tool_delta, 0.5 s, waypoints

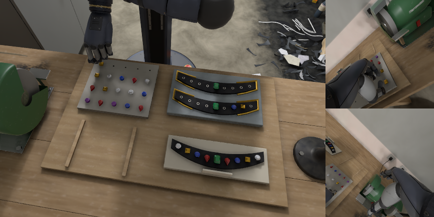R -327 243 411, 0 100 0, 0 0 -100, 96, tips 15 -12 123, 21 106 124, 4 106 125, -13 107 122, -28 104 102. L -198 529 483, 0 100 -5, 16 5 99, 5, tips 18 -33 106, 18 -61 108, 6 -44 74, -10 -40 66, -21 -39 60. Camera 585, 0 87 50, 100 0 0

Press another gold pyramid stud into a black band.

R501500500 L503500505501500500499t500500500i499500500m500499500r500500500l499501500
